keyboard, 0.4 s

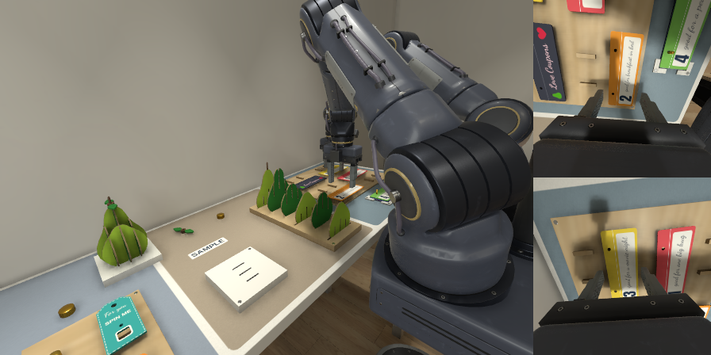R 267 314 1004, 0 100 0, 67 0 -74, 67. L 224 287 741, 0 100 0, 67 0 -74, 67. Base. Camera 343, -3 32 95, 100 8 0

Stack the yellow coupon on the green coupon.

R> f6
